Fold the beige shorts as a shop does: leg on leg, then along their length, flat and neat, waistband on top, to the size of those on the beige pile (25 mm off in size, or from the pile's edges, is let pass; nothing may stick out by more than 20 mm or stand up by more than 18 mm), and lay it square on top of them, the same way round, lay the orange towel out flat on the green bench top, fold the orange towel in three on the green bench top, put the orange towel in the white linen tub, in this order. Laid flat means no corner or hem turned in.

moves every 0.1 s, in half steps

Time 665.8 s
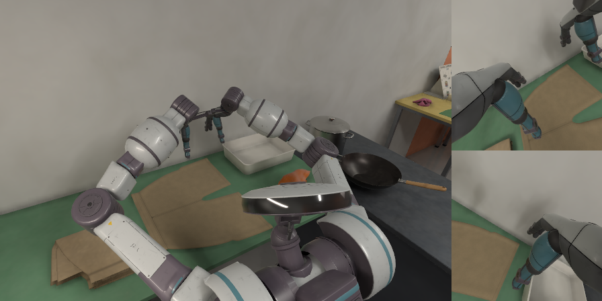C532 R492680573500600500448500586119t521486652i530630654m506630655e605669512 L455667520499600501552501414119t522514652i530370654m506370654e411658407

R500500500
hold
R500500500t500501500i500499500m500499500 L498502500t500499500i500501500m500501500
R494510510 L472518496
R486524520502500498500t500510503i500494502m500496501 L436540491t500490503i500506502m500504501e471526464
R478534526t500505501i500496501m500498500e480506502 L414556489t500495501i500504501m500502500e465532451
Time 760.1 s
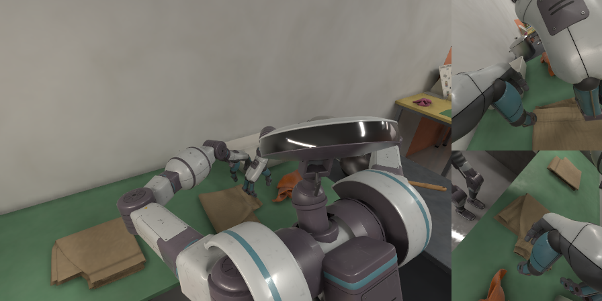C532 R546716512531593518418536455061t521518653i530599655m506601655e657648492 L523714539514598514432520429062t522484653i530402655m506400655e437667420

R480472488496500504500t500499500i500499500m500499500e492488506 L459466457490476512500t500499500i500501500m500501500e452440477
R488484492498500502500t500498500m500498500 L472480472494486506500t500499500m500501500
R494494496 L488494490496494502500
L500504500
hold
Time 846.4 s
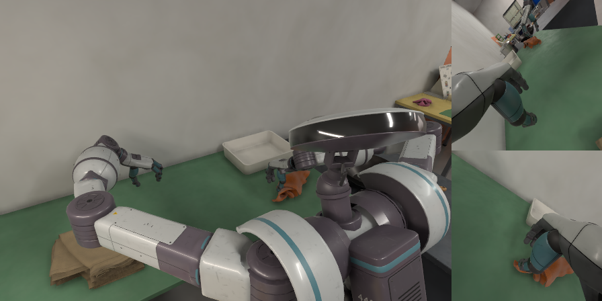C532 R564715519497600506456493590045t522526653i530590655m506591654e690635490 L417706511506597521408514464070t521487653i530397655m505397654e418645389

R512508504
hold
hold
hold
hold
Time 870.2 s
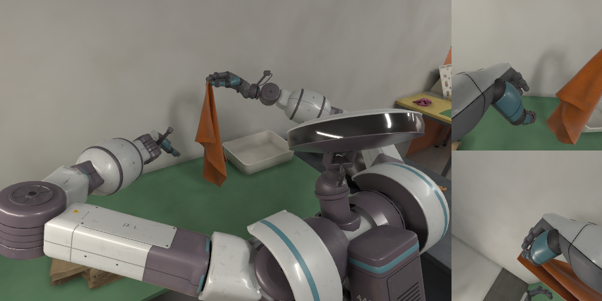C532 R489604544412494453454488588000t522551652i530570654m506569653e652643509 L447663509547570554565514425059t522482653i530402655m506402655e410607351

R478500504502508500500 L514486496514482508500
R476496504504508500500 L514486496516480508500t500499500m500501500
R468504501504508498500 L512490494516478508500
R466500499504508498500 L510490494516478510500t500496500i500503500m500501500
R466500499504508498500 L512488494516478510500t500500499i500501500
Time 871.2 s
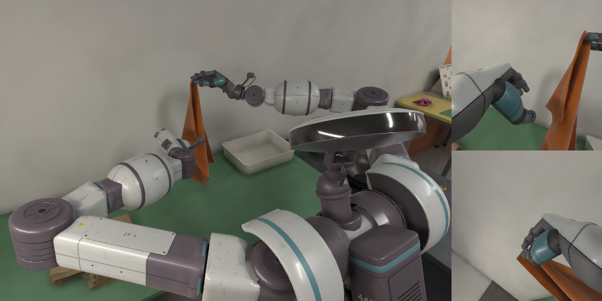C532 R472604546406497467468481593000t522551652i530570654m506569653e641611510 L453654507506554584583544465054t522479653i530405655m506404655e409624357

R468502503504508498500 L514494494514478510500t500499500
R468500501504508498500 L516490496514478510500
R470498502504508500500 L514492498514478510500i500501500
R470500500504508500500 L514490498514480510500m500501500e511506552
R470502502504508500500 L514492498512480510500e513504554
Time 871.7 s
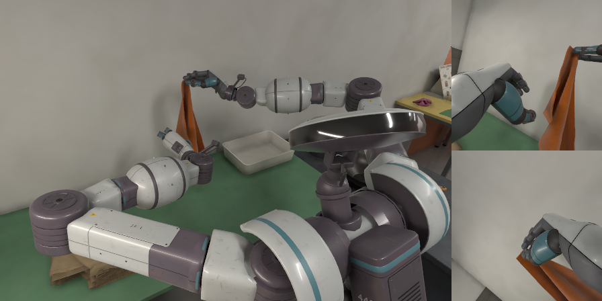C532 R464604546404498473474478594000t522551652i530570654m506569653e632603510 L455650506486541590583554488052t522479653i530406655m506406654e411628369

R472498500504508498500 L512492498512480508500t500499500e513506552
R474500500504508498500 L512496498510482508500e513508548
R478498500502508500500 L510494500510484508500e513506544
R478500500502506500500 L510494500510484508500i500501500
R480500502502504500500 L510496500508486506500
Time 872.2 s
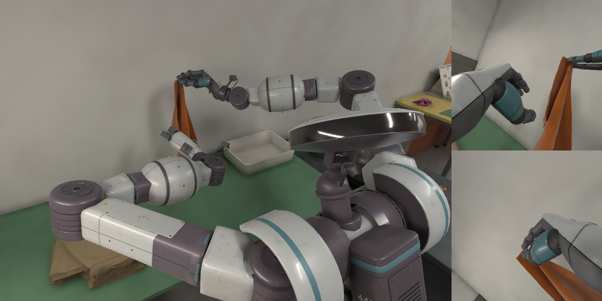C532 R457604547402499478479475595000t522551652i530570654m506569653e624596508 L457647505470531590580560506051t522478653i530406655m506406654e414629381

R482500502502504500500 L508496500508488506500e511522532
R486500500502504500500 L506496500506490506500e510532524
R488500500502504500500 L504498498506492504500
L502496498504494502500
hold
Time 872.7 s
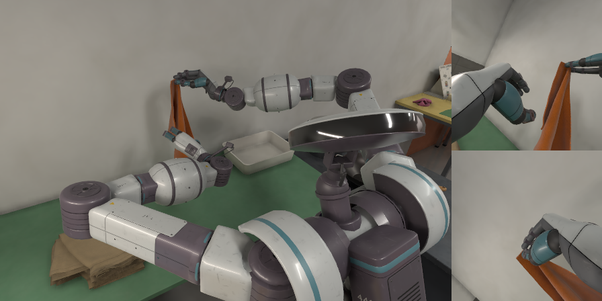C532 R454604547402500481482474595000t522551652i530570654m506569653e619594508 L458646505462526589577562515051t522478653i530407655m506406654e416634386

hold
hold
hold
hold
R498500498
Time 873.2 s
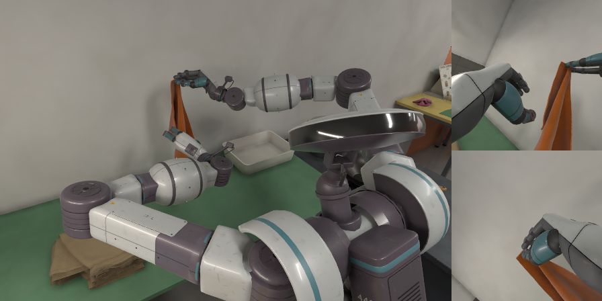C532 R454604547402500481482474595000t522551652i530570654m506569653e620594508 L458646505462526589577562515051t522478653i530407655m506406654e416634387

hold
hold
hold
hold
hold
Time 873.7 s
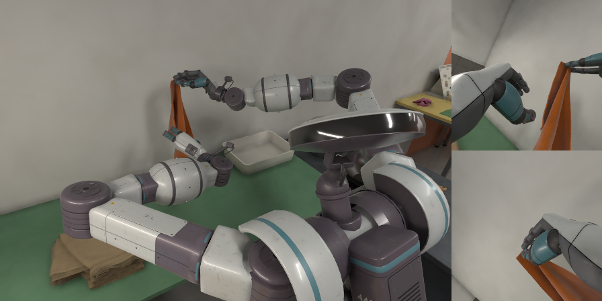C532 R454604547402500481482474595000t522551652i530570654m506569653e619594508 L458646505462526589577562515051t522478653i530407655m506406654e416634387

hold
hold
hold
hold
hold
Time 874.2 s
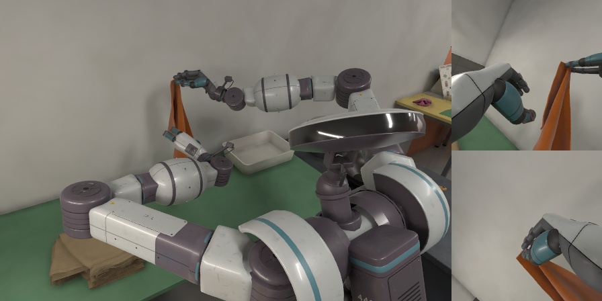C532 R454604547402500481482474595000t522551652i530570654m506569653e619594508 L458646505462526589577562515051t522478653i530407655m506406654e416634387

hold
hold
hold
hold
hold
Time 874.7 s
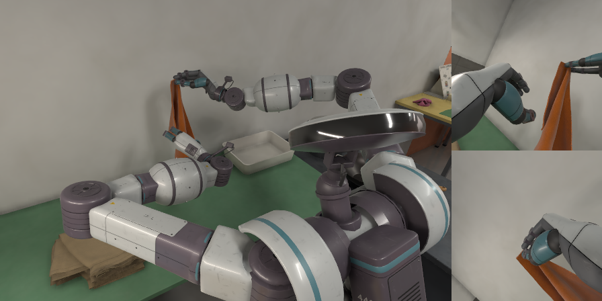C532 R454604547402500481482474595000t522551652i530570654m506569653e619594508 L458646505462526589577562515051t522478653i530407655m506406654e416634387

hold
hold
hold
hold
hold
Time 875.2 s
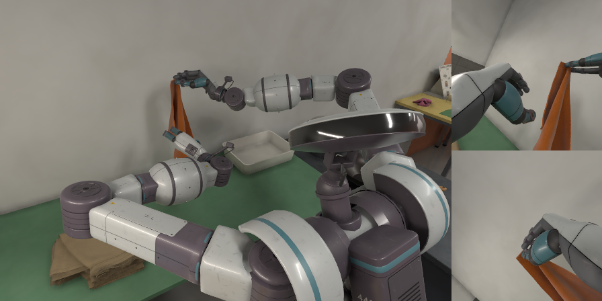C532 R454604547402500481482474595000t522551652i530570654m506569653e619594508 L458646505462526589577562515051t522478653i530407655m506406654e416634387

hold
hold
hold
hold
hold
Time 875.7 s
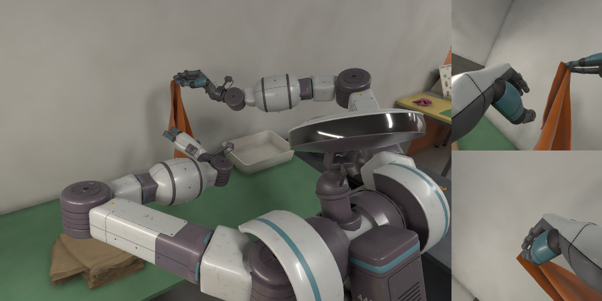C532 R454604547402500481482474595000t522551652i530570654m506569653e619594508 L458646505462526589577562515051t522478653i530407655m506406654e416634387

hold
hold
hold
hold
hold
hold
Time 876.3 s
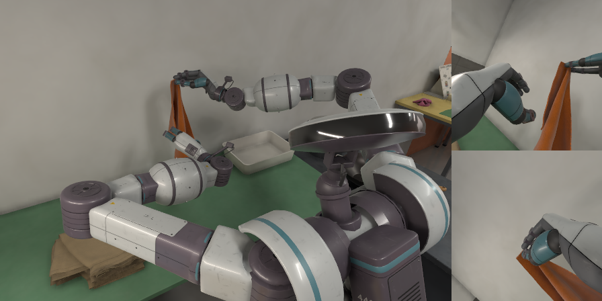C532 R454604547402500481482474595000t522551652i530570654m506569653e619594508 L458646505462526589577562515051t522478653i530407655m506406654e416634387

hold
hold
hold
hold
hold
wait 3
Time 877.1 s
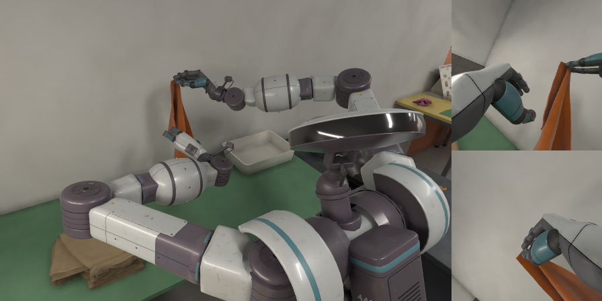C532 R454604547402500481482474595000t522551652i530570654m506569653e619594508 L458646505462526589577562515051t522478653i530407655m506406654e416634387

hold
hold
hold
hold
L490492528500502498500t500499500i500501500
L479484554502506496500t500495499i500504499m500502499
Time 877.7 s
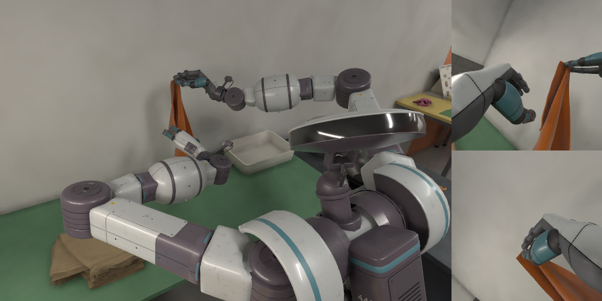C532 R454604547402500481482474595000t522551652i530570654m506569653e619594508 L457645508463526589578562514050t522478653i530407655m506406654e417634387

L473482564502506496500t500499500i500502500m500501500e506496512
L475486560502506496500t500497500i500502500e504492510
L477484556502506494500t500491499i500506499m500503500e504492510
L477486550502506494500t500498500i500501500m500502500e502496506
L475490546502506496500t500498500i500502500e500498502
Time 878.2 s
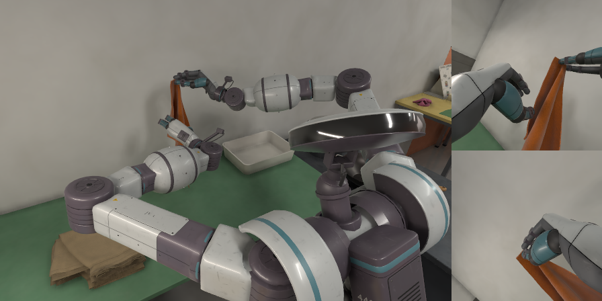C532 R454604547402500481482474595000t522551652i530570654m506569653e619594508 L451641523469526592581558511040t522471653i530412654m506409654e418633390

L475494542502506496500t500496500i500503500m500502500e502498504
L477498538t500502500i500499500m500499500e502498506
L477500534t500502500i500499500m500502500e502500506
L480500530e504500508
L482498526t500501500m500501500e504500508
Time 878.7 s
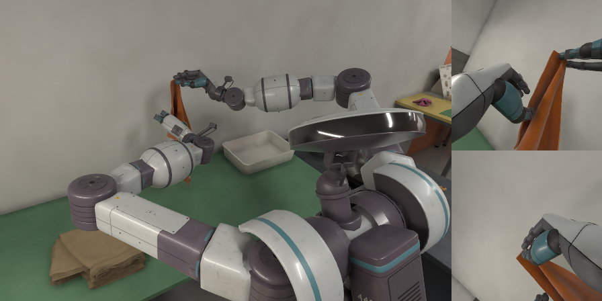C532 R454604547402500481482474595000t522551652i530570654m506569653e619594508 L445641533472526592582557509041t522473653i530412654m506411654e419633392

L482500524t500498500e504500508
L482502522t500495500i500503500m500501500
L484500520t500499500i501500500m500500501
L486502516t500501500i500499500m500501500
L488502516500502500500
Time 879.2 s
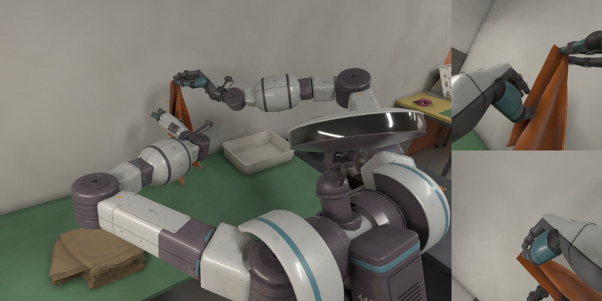C532 R454604547402500481482474595000t522551652i530570654m506569653e619594508 L440641538472526592582557509039t522471653i530412654m506411655e420634394

L490502516
L490504512t500501500e504496508
L494504510
L496502506
L498498502
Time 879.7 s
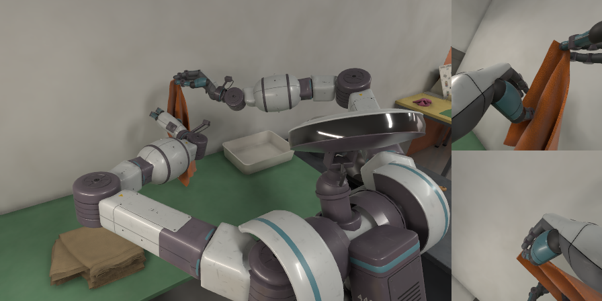C532 R454604547402500481482474595000t522551652i530570654m506569653e619594508 L439642541472526593582557509040t521472653i530411654m506412654e420634395

hold
hold
hold
hold
L502500500
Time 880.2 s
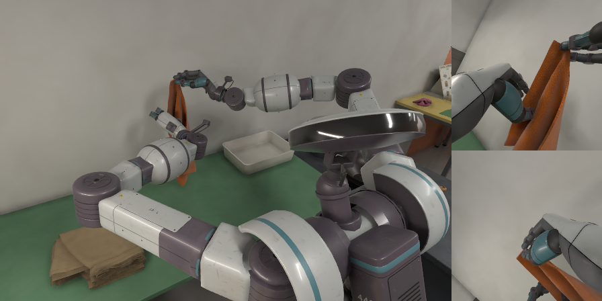C532 R454604547402500481482474595000t522551652i530570654m506569653e619594508 L438642540472526593582557509040t521472653i530411654m506412654e420634395

hold
hold
hold
hold
hold
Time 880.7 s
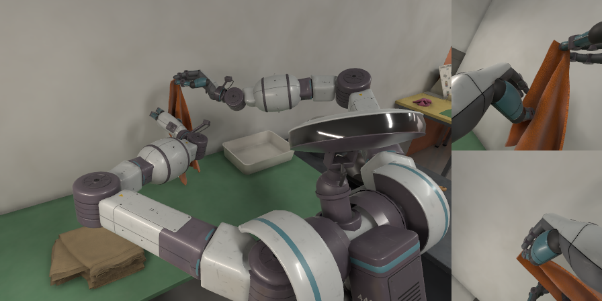C532 R454604547402500481482474595000t522551652i530570654m506569653e619594508 L439642540472526593582557509040t521472653i530411654m506412654e420634395

hold
hold
hold
hold
hold
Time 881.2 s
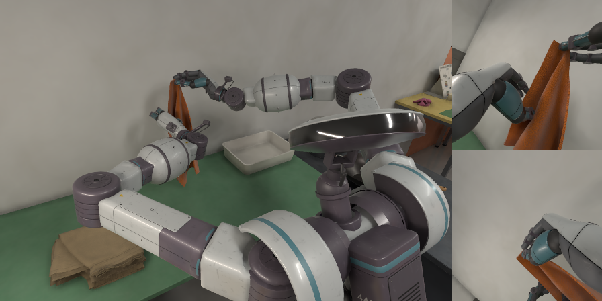C532 R454604547402500481482474595000t522551652i530570654m506569653e619594508 L439642540472526593582557509040t521472653i530411654m506412654e420634395

hold
hold
hold
hold
hold
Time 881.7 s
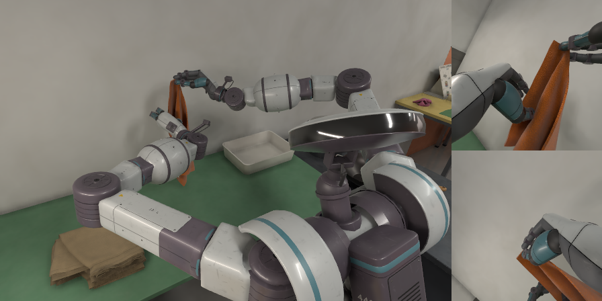C532 R454604547402500481482474595000t522551652i530570654m506569653e619594508 L439642540472526593582557509040t521472653i530411654m506412654e420634395

hold
hold
hold
hold
hold
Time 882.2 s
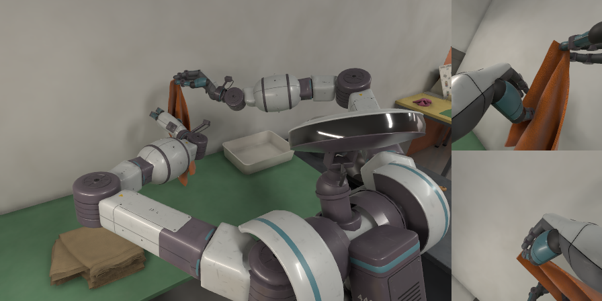C532 R454604547402500481482474595000t522551652i530570654m506569653e619594508 L439642540472526593582557509040t521472653i530411654m506412654e420634395

hold
hold
hold
hold
hold
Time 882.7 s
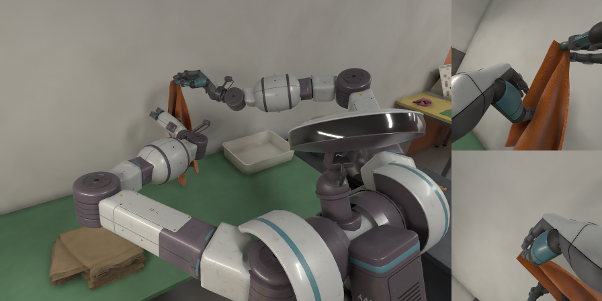C532 R454604547402500481482474595000t522551652i530570654m506569653e619594508 L439642540472526593582557509040t521472653i530411654m506412654e420634395

hold
hold
hold
hold
hold
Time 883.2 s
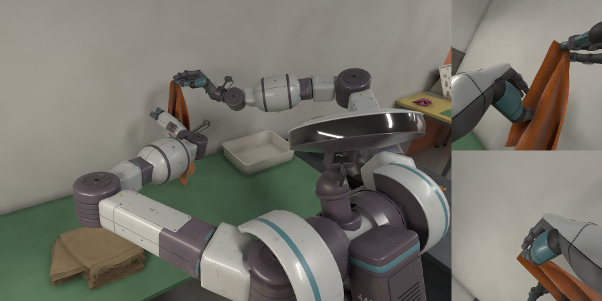C532 R454604547402500481482474595000t522551652i530570654m506569653e619594508 L439642540472526593582557509040t521472653i530411654m506412654e420634395

hold
hold
hold
hold
hold
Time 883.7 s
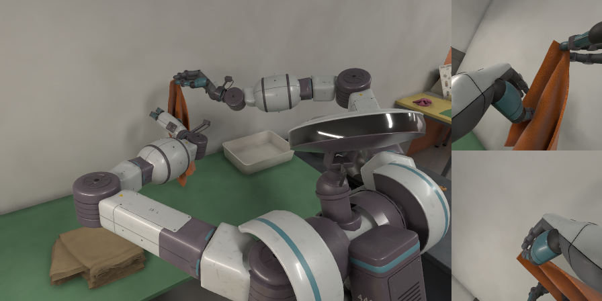C532 R454604547402500481482474595000t522551652i530570654m506569653e619594508 L439642540472526593582557509040t521472653i530411654m506412654e420634395

hold
hold
hold
hold
hold
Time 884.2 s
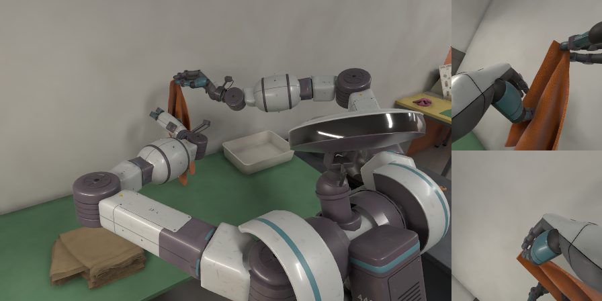C532 R454604547402500481482474595000t522551652i530570654m506569653e619594508 L439642540472526593582557509040t521472653i530411654m506412654e420634395

hold
hold
hold
hold
hold
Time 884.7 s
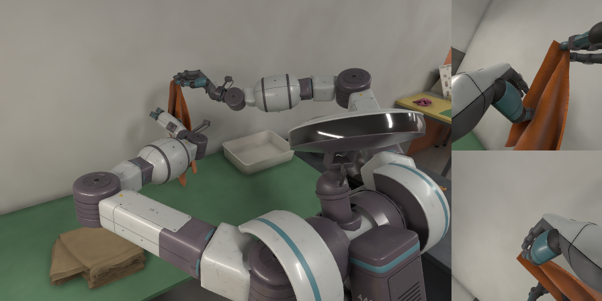C532 R454604547402500481482474595000t522551652i530570654m506569653e619594508 L439642540472526593582557509040t521472653i530411654m506412654e420634395

hold
hold
hold
hold
hold
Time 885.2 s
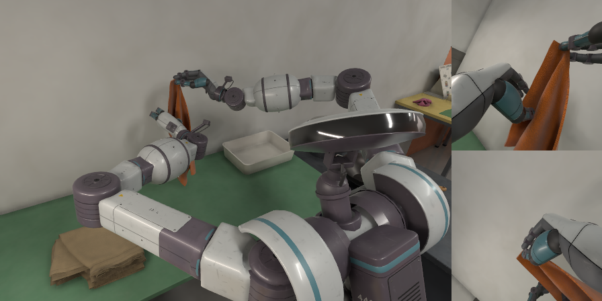C532 R454604547402500481482474595000t522551652i530570654m506569653e619594508 L439642540472526593582557509040t521472653i530411654m506412654e420634395

hold
hold
hold
hold
hold
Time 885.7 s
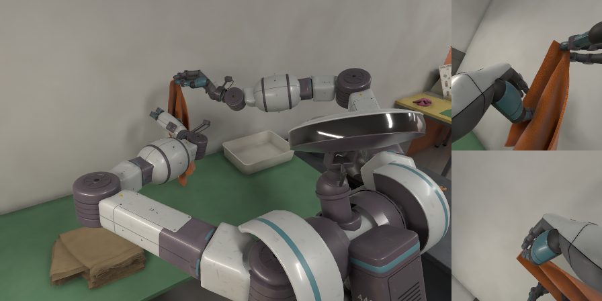C532 R454604547402500481482474595000t522551652i530570654m506569653e619594508 L439642540472526593582557509040t521472653i530411654m506412654e420634395

hold
hold
hold
hold
hold
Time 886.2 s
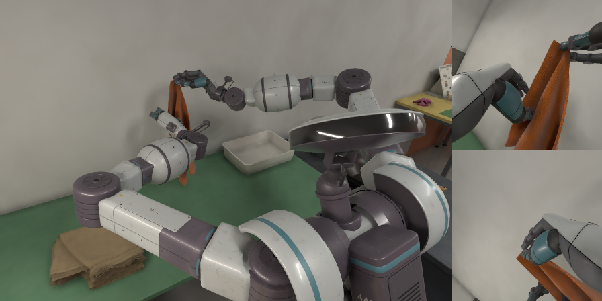C532 R454604547402500481482474595000t522551652i530570654m506569653e619594508 L439642540472526593582557509040t521472653i530411654m506412654e420634395

hold
hold
hold
hold
hold
L500508500
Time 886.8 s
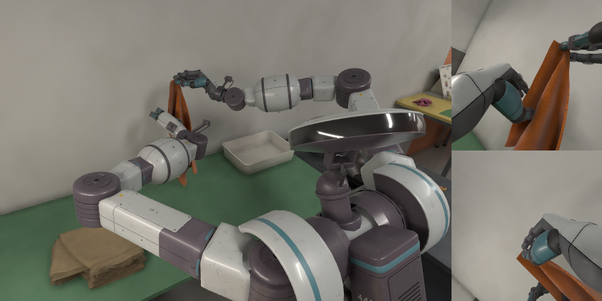C532 R454604547402500481482474595000t522551652i530570654m506569653e619594508 L439642540472526593582557509040t521472653i530411654m506412654e420634395

L498514500t500498500
L498522500t500493499i500504499m500502499
L498524498t500498500i500502500m500502500
L498530498t500497500i500502500e502512502
L498532500t500502501i500498501m500500501e504510506
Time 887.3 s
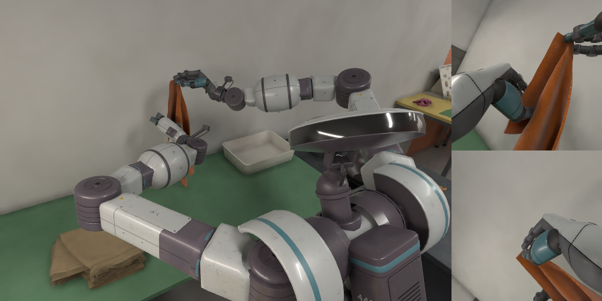C532 R454604547402500481482474595000t522551652i530570654m506569653e619594508 L438647540472526592582557509035t522469653i530414654m506413654e420637395

L500534500i500499500e504514506
L500538500t500495499i500503499m500502499e500518500
L498534500t500499500i500501500m500502500e502516502
L496532498t500499500i500499500m500501500
L498528498t500495499i500502500m500501500
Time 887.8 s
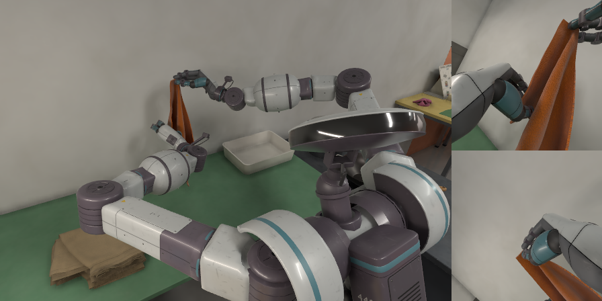C532 R454604547402500481482474595000t522551652i530570654m506569653e619594508 L438657540472526593582557509033t521468653i530413654m506414654e421641396

L498528498t500500501i500500501m500501500e502530500
L498524500t500501500m500500501
L498518500t500496500i500502500m500502500
Lt500501500
hold
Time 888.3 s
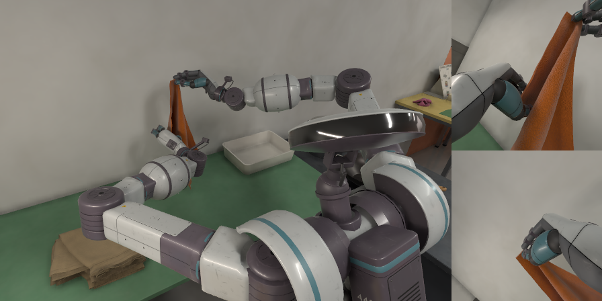C532 R454604547402500481482474595000t522551652i530570654m506569653e619594508 L437662540472526593582557509027t522464653i530416654m506416654e421646395

hold
hold
hold
hold
hold
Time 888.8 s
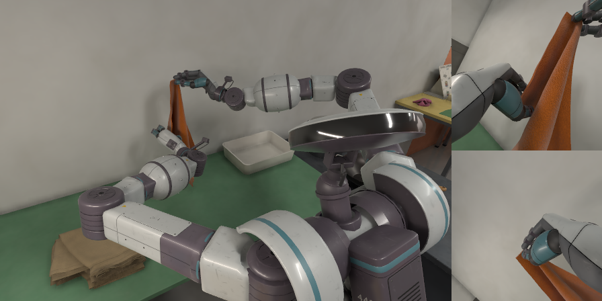C532 R454604547402500481482474595000t522551652i530570654m506569653e619594508 L438662540472526593582557509030t521467653i530417654m506417654e421646395

hold
hold
hold
hold
hold
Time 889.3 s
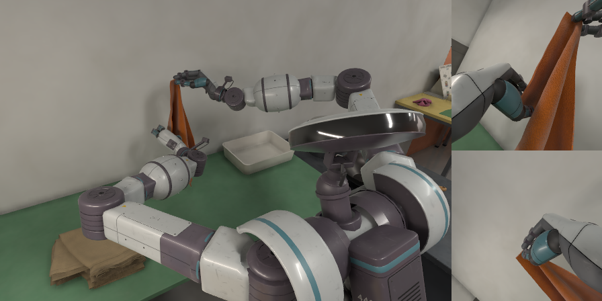C532 R454604547402500481482474595000t522551652i530570654m506569653e619594508 L438662540472526593582557509030t521467653i530417654m506417654e421646395

hold
hold
hold
hold
hold
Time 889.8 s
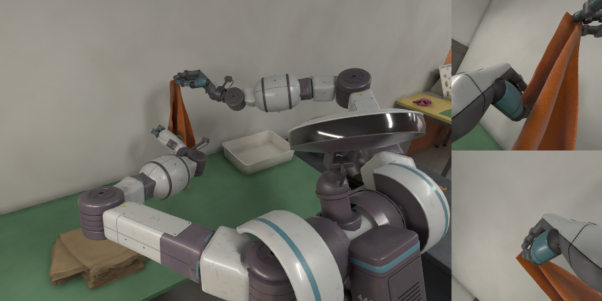C532 R454604547402500481482474595000t522551652i530570654m506569653e619594508 L438661540472526593582557509030t521467653i530417654m506417654e421646395

hold
hold
hold
hold
L502502500t500497500i500502500m500503500
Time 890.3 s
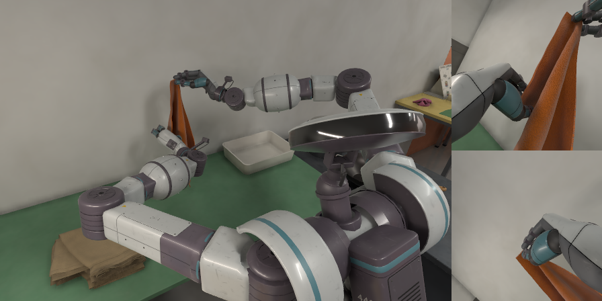C532 R454604547402500481482474595000t522551652i530570654m506569653e619594508 L438662540472526593582557509029t521467653i530417654m506417654e421646395

L504502498t500496499i500501500m500501500
L506502498t501487497i500507499m500504499
L504502498t500499500i500501500m500502500
L504502500t500499501i500503501m500504501
L504502500t499502502i500503501m500505501
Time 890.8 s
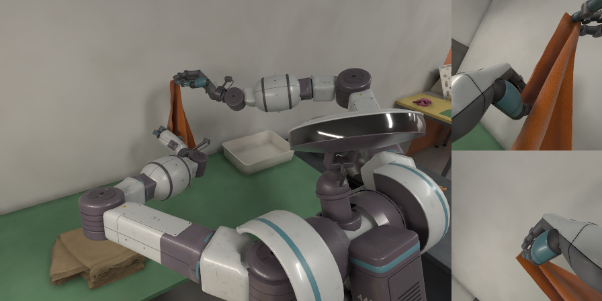C532 R454604547402500481482474595000t522551652i530570654m506569653e619594508 L439662540472526592582557509020t522461653i530420654m506421654e421646396

L504502500t500498500
L504504500t500496500i500506500m500506500
L504504500t500495500i500506500m500506500
L504504498i500506500m500506500
Lt500496500i500507499m500506499
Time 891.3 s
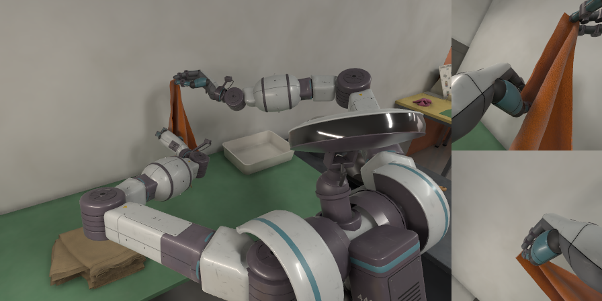C532 R454604547402500481482474595000t522551652i530570654m506569653e619594508 L440663540472526593582557509007t521457653i529428655m506429655e422647396

Lt500495500i500506500m500506500
Lt500495500i500506500m500506500
Lt500495500i500505500m500505500
Lt500493499i500507498m500506499
Lt501488497i500509497m500505498
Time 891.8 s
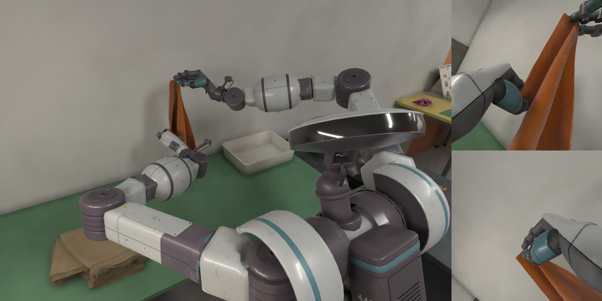C532 R454604547402500481482474595000t522551652i530570654m506569653e619594508 L440663540472526593582557509000t522455655i530434656m506436656e422647396

Lt502475491i499517493m501509495
Lt503464484i499525489m501512493
Lt503464484i499526489
hold
Li500525489
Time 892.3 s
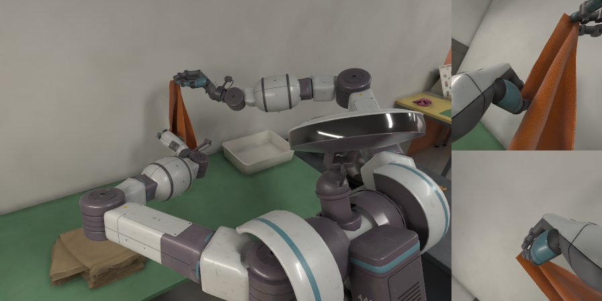C532 R454604547402500481482474595000t522551652i530570654m506569653e619594508 L440663540472526593582557509000t522454654i528435655m505439654e422647396

Lt504464484m502510495
hold
hold
hold
hold
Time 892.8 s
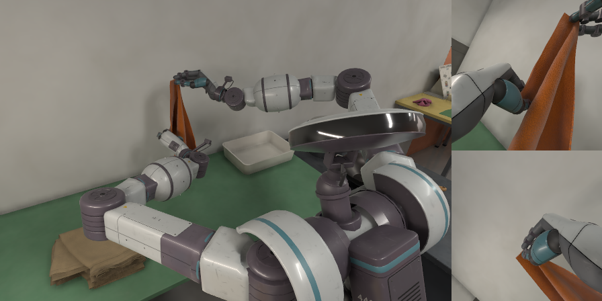C532 R454604547402500481482474595000t522551652i530570654m506569653e619594508 L440663540472526593582557509000t523454654i530435656m506439654e422647396

hold
hold
hold
hold
hold
